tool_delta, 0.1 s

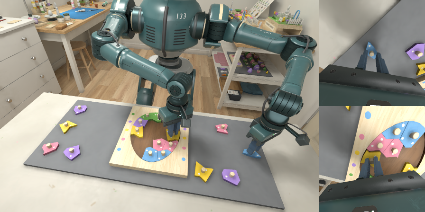R 69 478 414, 0 100 0, -90 0 -44, 12. L 354 487 354, -1 100 0, -88 -1 -47, 24. Base. Camera 529, 2 65 76, 100 -4 0

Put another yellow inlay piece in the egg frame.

R503500504500500500488 L500500507
